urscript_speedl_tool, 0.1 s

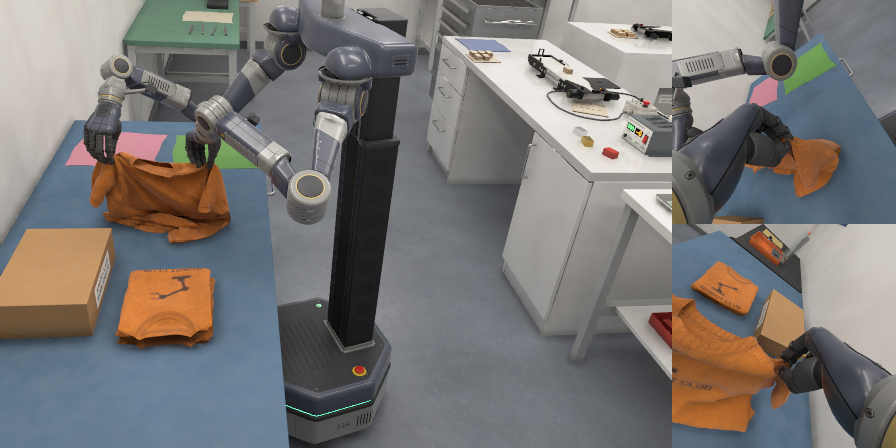R -534 716 1440, -1 99 -12, -6 -12 -99, 0, tips 13 46 120, 20 58 125, 4 59 125, -13 52 122, -28 54 109. L -279 714 1440, -5 99 11, 39 12 -91, 0, tips 16 -48 121, 23 -58 126, 3 -55 124, -12 -51 122, -27 -53 109. Base. Camera 1727, 4 52 85, 100 -7 0

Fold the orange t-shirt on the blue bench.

speedl(in_tool([-0.009, 0.050, -0.164, -0.16, -0.01, 0.13]), a=5) # right
rq_move(255) # right
set_thumb([0.000, 0.000, 0.000]) # right
set_index([0.000, 0.000, 0.000]) # right
set_middle([0.000, 0.000, 0.000]) # right
set_ring([0.000, 0.000, 0.000]) # right
set_little([0.000, 0.000, 0.000]) # right
speedl(in_tool([0.015, -0.055, -0.165, 0.18, 0.00, 0.00]), a=5) # left
rq_move(255) # left
set_thumb([0.000, 0.000, 0.000]) # left
set_index([-0.003, 0.011, -0.003]) # left
set_middle([-0.005, 0.010, 0.002]) # left
set_ring([0.000, 0.000, 0.000]) # left
set_little([0.000, 0.000, 0.000]) # left
set_base([0.000, 0.000, 0.00])
